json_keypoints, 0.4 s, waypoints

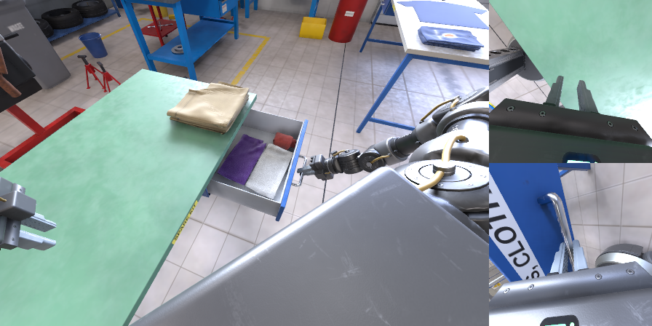R 381 -485 670, 55 44 -71, -55 -45 -70, 12. L 386 240 1001, 0 0 -100, 100 0 0, 28. Base. Head -30 54. Camera 112 -37 1365, 51 -29 -81, -50 -87 0
{"right": {"points": [315.2, -537.7, 755.4, 389.4, -477.5, 681.1, 372.0, -491.8, 658.8]}, "left": {"points": [385.7, 240.2, 1121.0, 409.6, 240.3, 1001.0, 361.7, 240.4, 1001.0]}, "base": [0.0, 0.0, 0.000], "head": [-0.525, 0.942]}

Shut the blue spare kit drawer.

{"right": {"points": [438.1, -438.4, 754.6, 509.5, -380.6, 676.8, 498.5, -389.5, 662.7]}, "left": {"points": [386.6, 240.3, 1120.7, 410.4, 240.3, 1000.7, 362.5, 240.5, 1000.7]}}
